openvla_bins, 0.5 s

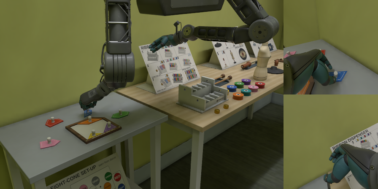R 60 -248 1443, -82 57 6, -19 -36 91, 50, tips 15 14 124, 21 79 125, 4 79 126, -12 80 122. L -266 59 1321, -18 60 78, 93 -15 33, 15, tips 15 -25 124, 15 -68 126, 6 -44 74, -10 -40 66. Base. Camera 580, -2 -93 -37

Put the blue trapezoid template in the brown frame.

128 128 128 128 128 128 132 128 128 128 128 128 128 128 128 128 128 128 128 124 135 139 128 128 128 8 128 123 128 128 135 128 128 128 129 128 129 128 128 128 128
